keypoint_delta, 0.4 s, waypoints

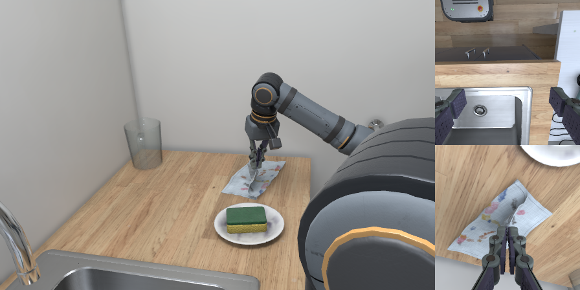R 82 454 907, -11 96 25, -97 -5 -25, 1. L 66 310 105, 0 100 0, -24 0 -97, 106. Camera 546, -2 40 92, 100 6 0

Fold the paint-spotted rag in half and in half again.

R550502513475504477485501477 L500500500500500501500500501
